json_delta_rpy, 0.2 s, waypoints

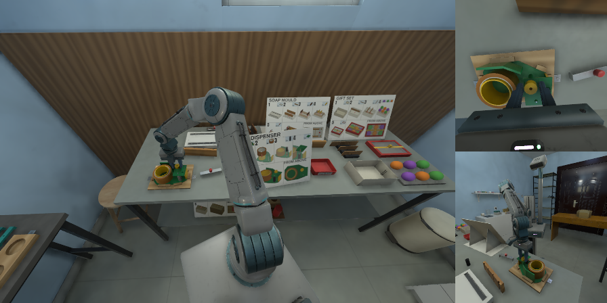R 581 145 88, 1 -1 -100, -38 -93 0, 33. Base. Head -25 46. Camera -4 116 732, 63 -29 -72, -42 -91 0

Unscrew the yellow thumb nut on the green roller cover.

{"arm": {"position": {"x": 0.1, "y": 0.1, "z": -0.1}, "rotation": {"roll": 0.0, "pitch": 0.0, "yaw": -29.0}}, "base": {"forward": -0.1, "left": 0.0, "turn_left": 0.0}, "head": {"pan": -0.1, "tilt": 0.0}}
